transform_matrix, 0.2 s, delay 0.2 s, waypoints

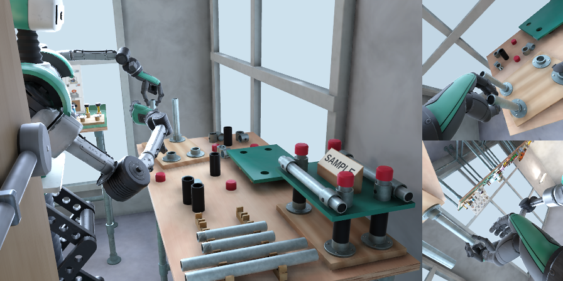R 373 301 201, 41 91 9, -91 41 -5, 44, tips 15 17 124, 21 76 126, 4 76 125, -13 77 122, -27 79 109. L 412 441 200, -2 3 -100, -100 -6 2, 18, tips 14 -28 124, 24 -61 125, 5 -62 125, -10 -43 56, -22 -42 51. Base. Camera 183 -1182 566, 27 91 -32, 96 -29 -3
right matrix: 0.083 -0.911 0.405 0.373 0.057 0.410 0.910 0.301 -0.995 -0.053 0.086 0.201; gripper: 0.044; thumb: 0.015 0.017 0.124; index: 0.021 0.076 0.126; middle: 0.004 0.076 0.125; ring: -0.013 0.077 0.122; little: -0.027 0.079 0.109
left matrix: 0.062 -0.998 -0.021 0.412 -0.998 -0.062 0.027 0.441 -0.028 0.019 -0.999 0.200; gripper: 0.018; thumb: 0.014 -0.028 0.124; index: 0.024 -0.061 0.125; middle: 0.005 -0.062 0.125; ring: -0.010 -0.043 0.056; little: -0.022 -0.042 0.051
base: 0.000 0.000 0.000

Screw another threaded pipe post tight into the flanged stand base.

right matrix: -0.086 -0.865 0.494 0.382 -0.041 0.499 0.866 0.228 -0.995 0.054 -0.079 0.188; gripper: 0.036; thumb: 0.015 0.024 0.124; index: 0.021 0.072 0.125; middle: 0.004 0.073 0.125; ring: -0.013 0.072 0.122; little: -0.027 0.074 0.109
left matrix: 0.089 -0.996 -0.002 0.409 -0.996 -0.089 0.008 0.441 -0.008 0.002 -1.000 0.202; gripper: 0.021; thumb: 0.014 -0.026 0.124; index: 0.024 -0.064 0.125; middle: 0.005 -0.064 0.126; little: -0.021 -0.041 0.051
